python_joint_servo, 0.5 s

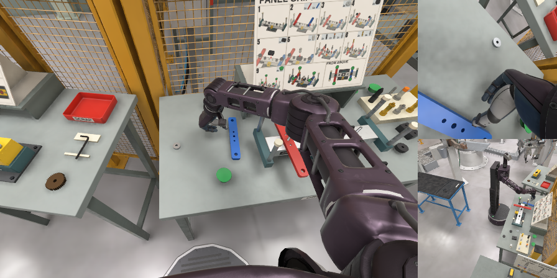R joints 71 22 -93 65 76 -62 -35, 561 -98 25, 3 -49 -87, 21 85 -48, 25, tips 10 -2 104, 17 35 95, 4 37 90, -9 34 56, -18 33 50. Torso joints 723. Base. Head -8 55. Camera 123 -11 605, 57 -8 -82, -14 -99 0
arm.servo_j([1.240, 0.389, -1.624, 1.139, 1.331, -1.089, -0.610])
arm.gripper.move(0.025)
arm.move_thumb(0.010, -0.002, 0.104)
arm.move_index(0.017, 0.035, 0.095)
arm.move_middle(0.004, 0.037, 0.090)
arm.move_ring(-0.009, 0.034, 0.056)
arm.move_little(-0.018, 0.033, 0.050)
torso.move(0.723)
base.move(0.000, 0.000, 0.000)
head.move(-0.141, 0.959)

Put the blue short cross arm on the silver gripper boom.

arm.servo_j([1.229, 0.504, -1.624, 1.252, 1.168, -0.968, -0.177])
arm.gripper.move(0.017)
arm.move_thumb(0.011, -0.001, 0.104)
arm.move_index(0.017, 0.027, 0.087)
arm.move_middle(0.005, 0.028, 0.080)
arm.move_ring(-0.009, 0.034, 0.055)
arm.move_little(-0.018, 0.033, 0.049)
torso.move(0.722)
head.move(-0.139, 0.959)
